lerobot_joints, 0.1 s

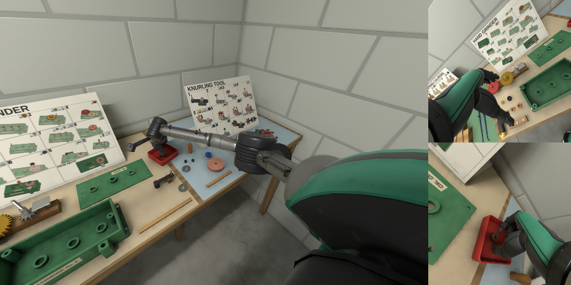R joints 67 28 -69 61 34 -60 34, 677 -224 873, 0 -25 -97, 100 2 -1, 20, tips 15 22 124, 15 72 125, 7 44 74, -10 40 66, -22 39 60. L joints 40 61 -14 130 58 -98 41, 439 264 1102, 0 0 -100, -100 0 0, 96, tips 15 12 123, 21 -106 124, 4 -106 125, -13 -107 122, -28 -104 102. Torso joints 298. Base. Head -38 34. Camera 102 -54 1367, 61 -50 -61, -61 -79 4
{"right_j1.pos": 67.3, "right_j2.pos": 27.7, "right_j3.pos": -69.1, "right_j4.pos": 61.1, "right_j5.pos": 33.8, "right_j6.pos": -60.5, "right_j7.pos": 33.8, "right_grip.pos": 21, "right_thumb_x.pos": 15.1, "right_thumb_y.pos": 22.4, "right_thumb_z.pos": 124.3, "right_index_x.pos": 15.0, "right_index_y.pos": 71.7, "right_index_z.pos": 125.3, "right_middle_x.pos": 6.6, "right_middle_y.pos": 43.7, "right_middle_z.pos": 74.2, "right_ring_x.pos": -9.6, "right_ring_y.pos": 40.0, "right_ring_z.pos": 65.7, "right_little_x.pos": -21.5, "right_little_y.pos": 38.7, "right_little_z.pos": 59.5, "left_j1.pos": 39.6, "left_j2.pos": 60.8, "left_j3.pos": -13.6, "left_j4.pos": 129.6, "left_j5.pos": 58.2, "left_j6.pos": -97.7, "left_j7.pos": 40.7, "left_grip.pos": 100, "left_thumb_x.pos": 15.1, "left_thumb_y.pos": 12.0, "left_thumb_z.pos": 123.1, "left_index_x.pos": 21.1, "left_index_y.pos": -105.7, "left_index_z.pos": 124.2, "left_middle_x.pos": 4.0, "left_middle_y.pos": -106.2, "left_middle_z.pos": 125.3, "left_ring_x.pos": -12.5, "left_ring_y.pos": -106.9, "left_ring_z.pos": 121.5, "left_little_x.pos": -28.1, "left_little_y.pos": -104.4, "left_little_z.pos": 102.2, "t1.pos": 298.4, "forward.pos": 0.0, "left.pos": 0.0, "turn_left.pos": 0.0, "pan.pos": -37.7, "tilt.pos": 34.2}

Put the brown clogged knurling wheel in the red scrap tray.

{"right_j1.pos": 69.5, "right_j2.pos": 29.3, "right_j3.pos": -67.6, "right_j4.pos": 64.8, "right_j5.pos": 35.3, "right_j6.pos": -64.8, "right_j7.pos": 32.5, "right_grip.pos": 21, "right_thumb_x.pos": 15.3, "right_thumb_y.pos": 22.9, "right_thumb_z.pos": 124.3, "right_index_x.pos": 14.7, "right_index_y.pos": 71.6, "right_index_z.pos": 125.4, "right_middle_x.pos": 6.6, "right_middle_y.pos": 43.7, "right_middle_z.pos": 74.4, "right_ring_x.pos": -9.6, "right_ring_y.pos": 40.1, "right_ring_z.pos": 65.4, "right_little_x.pos": -21.3, "right_little_y.pos": 38.6, "right_little_z.pos": 59.6, "left_j1.pos": 39.5, "left_j2.pos": 60.9, "left_j3.pos": -13.5, "left_j4.pos": 129.7, "left_j5.pos": 58.3, "left_j6.pos": -97.6, "left_j7.pos": 40.7, "left_grip.pos": 100, "left_thumb_x.pos": 15.1, "left_thumb_y.pos": 12.0, "left_thumb_z.pos": 123.1, "left_index_x.pos": 21.1, "left_index_y.pos": -105.7, "left_index_z.pos": 124.2, "left_middle_x.pos": 4.0, "left_middle_y.pos": -106.2, "left_middle_z.pos": 125.3, "left_ring_x.pos": -12.5, "left_ring_y.pos": -106.9, "left_ring_z.pos": 121.5, "left_little_x.pos": -28.1, "left_little_y.pos": -104.4, "left_little_z.pos": 102.2, "t1.pos": 298.5, "forward.pos": 0.0, "left.pos": 0.0, "turn_left.pos": 0.0, "pan.pos": -37.5, "tilt.pos": 34.2}
